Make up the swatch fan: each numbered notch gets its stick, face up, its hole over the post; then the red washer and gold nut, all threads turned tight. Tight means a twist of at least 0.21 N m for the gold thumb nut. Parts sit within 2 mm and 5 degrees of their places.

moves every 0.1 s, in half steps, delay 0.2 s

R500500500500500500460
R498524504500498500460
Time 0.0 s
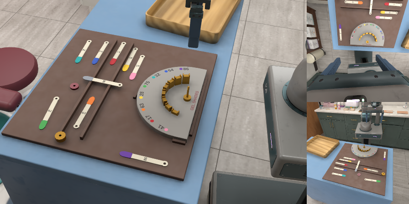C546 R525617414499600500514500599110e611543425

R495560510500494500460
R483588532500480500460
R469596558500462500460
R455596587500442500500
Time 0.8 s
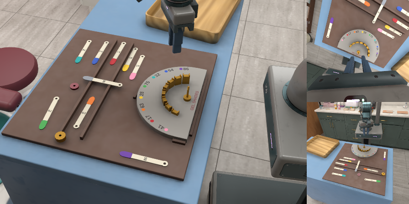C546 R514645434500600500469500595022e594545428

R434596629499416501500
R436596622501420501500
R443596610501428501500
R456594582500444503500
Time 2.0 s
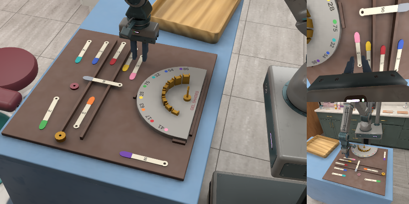C546 R492687477500600500404500528022e554570457

hold
R501502499
R500506497500498500500
R499508499
R499510499
R499510499
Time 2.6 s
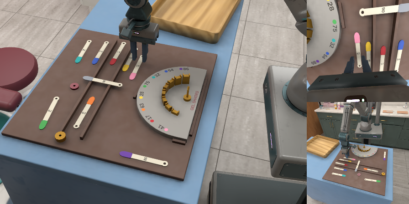C546 R492688476500600500404500528022e553570457

R500510497
R499510499
R499510499
R499510499
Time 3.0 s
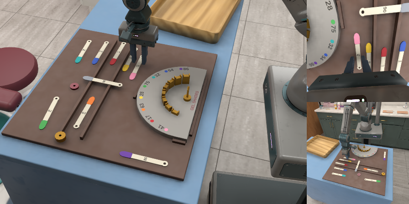C546 R492690476500600500404500528022e552571457

R499508499
R500510500
R500510500
R501508499
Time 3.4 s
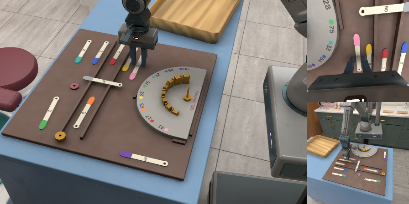C546 R492692476500600500404500528022e551573457

R500500500
hold
hold
hold
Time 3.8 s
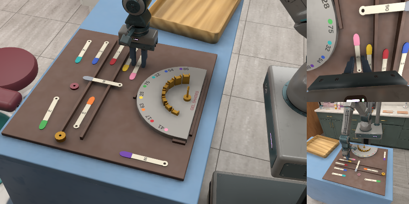C546 R492693476500600500404500528022e551573457

hold
hold
R501500499500500500478
hold
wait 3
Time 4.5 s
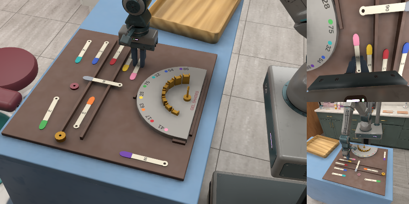C546 R492693476500600500404500528013e551573457

hold
R500490500
R500474500
R500446500
R501422499
R506418489500502500500
R514430474500504500500
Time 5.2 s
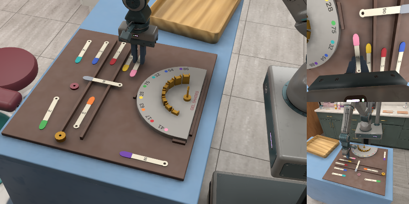C546 R492688476500600500404500528013e553570456

R529458440500510500500
R543482411500514500500
R557496388499518499500
R563498377500518497500
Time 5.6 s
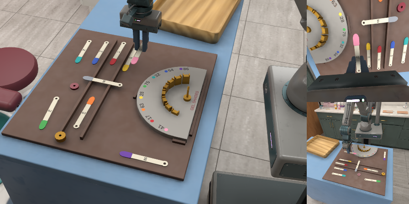C546 R495674470499600500405499531013e562562450

R566500371501520499500
R566500371500520500500
R563500382499518499500
R554500399499516499500
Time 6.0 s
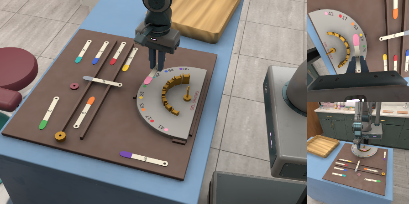C546 R507673445500600501410499543013e570554438

R537502428499512499500
R522506456
R509508481
R503508494500502500500
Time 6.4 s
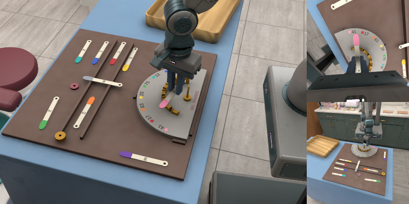C546 R519674424500600500416500554013e577550429

hold
R499502501500500500500
hold
R500500500
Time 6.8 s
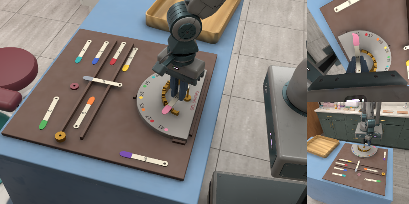C546 R520675422500600500416500555013e577550428

hold
hold
hold
hold
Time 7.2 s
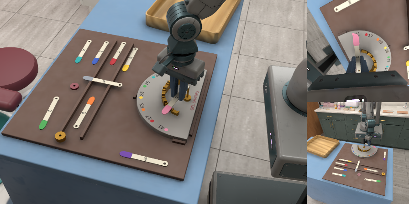C546 R520675422500600500416500555013e576550428

R501500501
R501502504
R504502507
R505504509
R507502510
R507502510
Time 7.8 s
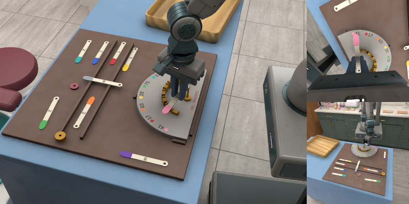C546 R520676422500600500416500554013e576550428

R507502510
R507502507
R505502506
R503502503
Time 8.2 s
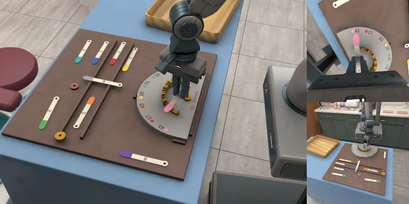C546 R521676425500600500416500555013e577550429

R500504503
R500506500
R500508500
R500508500
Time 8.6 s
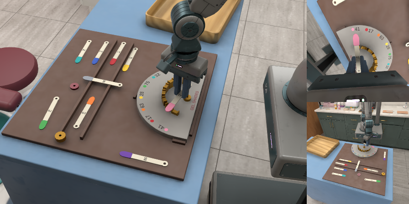C546 R522677425500600500416500555013e577550429

R500510500
R500510500
R500512500
R500512500
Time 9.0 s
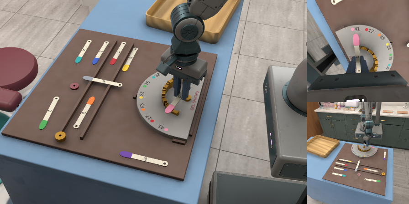C546 R522678425500600500416500555013e575551429

R500512500
R500512500
R501512499
R501512499
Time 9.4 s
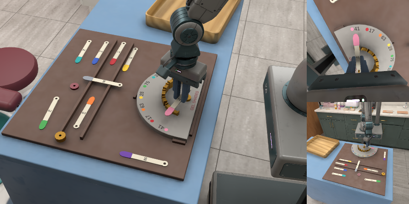C546 R522681425500600500416500555013e573552430

R500510500
R500510500
R500512500
R500512500
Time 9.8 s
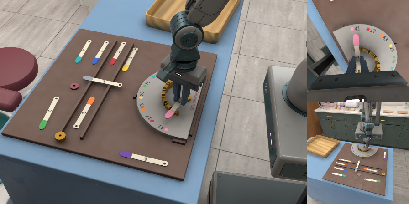C546 R522684425500600500416500555013e571553430

R500512500
R501510501
R501506501
R500504500
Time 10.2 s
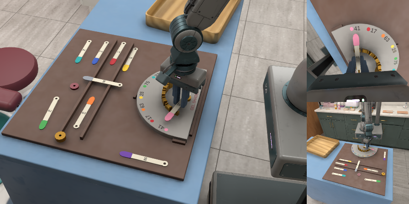C546 R522686425500600500416500555013e569554430

R500504500
hold
hold
hold
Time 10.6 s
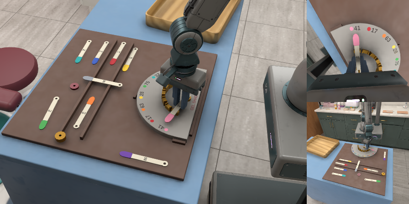C546 R522687425500600500416500555013e568554430

R500500500500500500513
hold
hold
hold
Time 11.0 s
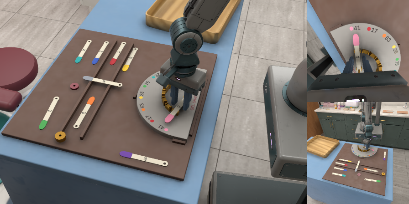C546 R522687425500600500416500555026e568554430

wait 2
R500490500
R500478500500500500496
R499458501
R498444504
R492448512500498500500
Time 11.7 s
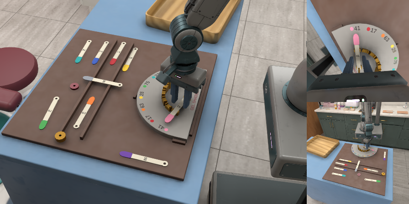C546 R522684425500600500416500555021e570554430

R483466526500496500500
R462486554500494500500
R447496579500492500500
R435500598500488500500
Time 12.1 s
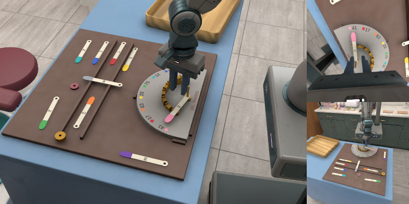C546 R518675431500600500415500552022e576551432

R429500606500488500500
R426502612500488500500
R425502613500488500500
R425502613500486500500
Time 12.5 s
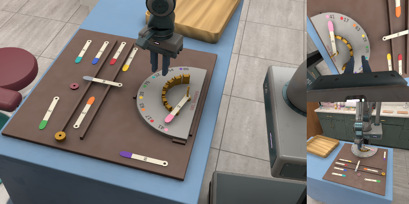C546 R504675452500600500411500545022e567557442

R425500613501486501500
R425500613500488503500
R428502610500488503500
R435512598500490500500
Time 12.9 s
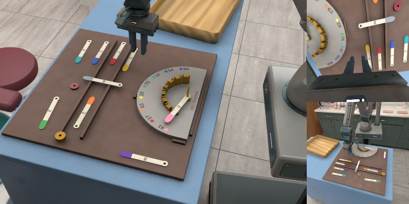C546 R490675473500600500407500537022e559564451

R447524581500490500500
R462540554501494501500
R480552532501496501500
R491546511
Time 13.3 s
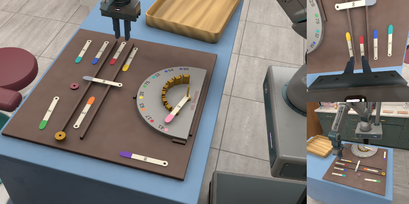C546 R478678492501600499405501530022e550577463

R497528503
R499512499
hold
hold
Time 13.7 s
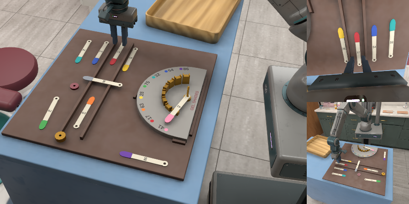C546 R476686494500600500404500529022e546583466

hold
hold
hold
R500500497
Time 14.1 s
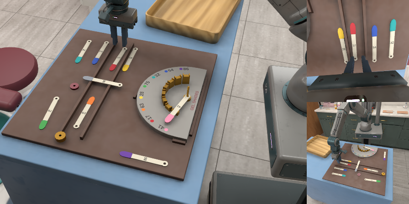C546 R476686494500600500404500529022e546584466

R499498493500502500500
R499498482
R498498472500504500500
R496500466500504500500e494490476
R496500469500504500500
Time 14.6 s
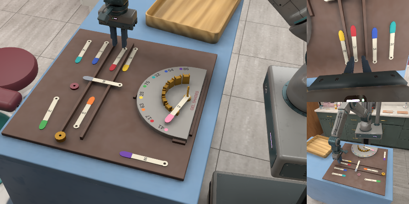C546 R476686491500600500405500530022e546583465

R497500476500504500500
R499500487
hold
hold
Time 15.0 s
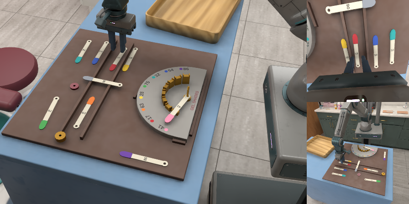C546 R475686486500600500406500533022e545581461

hold
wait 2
R503502506500500500478
R507504513500502500500
R514506533500508500500
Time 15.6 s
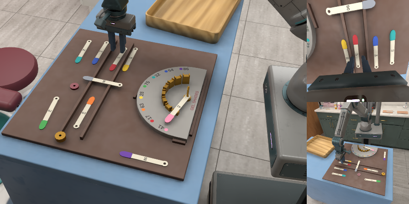C546 R475686485500600500406500533019e545581461

R521506552500512500500
R524506562500514500500
R525506559500514500500
R517504542500510500500
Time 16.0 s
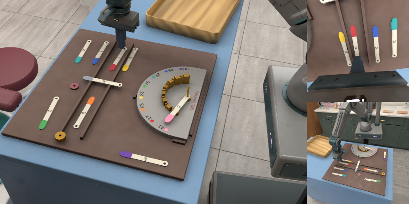C546 R478687493500600500408500539000e546582464

R509502524500506500500
R502506509
R501514501
R500518500
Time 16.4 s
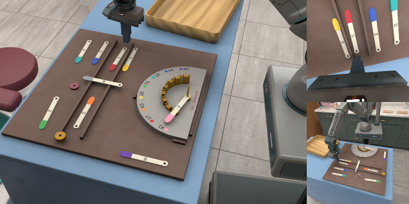C546 R481688501500600500411500545000e547583468

R500520500
R500516500
R500510500
R499504496500506500500
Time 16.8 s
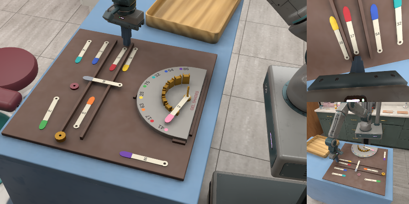C546 R481692501500600500411500545000e546585469

R498502489500510500500
R496500484500512500500
R495498483501512501500
R494500481500516500500
